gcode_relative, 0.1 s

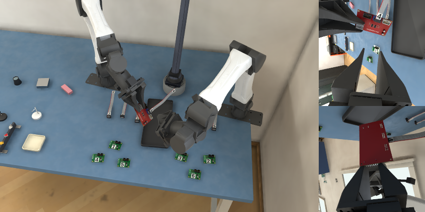R 257 -64 133, 33 74 -59, -90 44 4, 19. L 296 33 154, -21 -82 -53, 8 53 -85, 28. Camera 929 220 1028, -61 -19 -77, -30 95 0

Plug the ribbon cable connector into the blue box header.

T1 G91 G1 X-1.0 Y5.3 Z-4.1 A-0.8 B0.5 C-3.4 S8.9
T2 G91 G1 X3.0 Y3.1 Z2.0 A0.0 B0.0 C0.0 S28.1
